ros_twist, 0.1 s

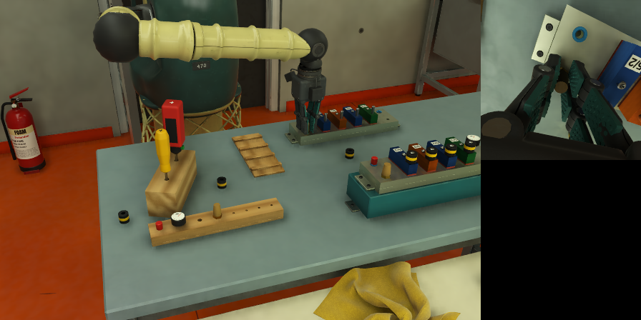R 584 210 55, -1 0 -100, -8 100 0, 13. Base. Camera 1681 -320 677, -82 25 -52, 30 95 -2

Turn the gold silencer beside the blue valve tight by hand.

twist: {linear: {x: 0.000, y: 0.000, z: 0.000}, angular: {x: 0.00, y: 0.00, z: 0.00}}
gripper: {position: 0.000}
cmd_vel: {linear: {x: 0.000, y: 0.000}, angular: {z: 0.00}}
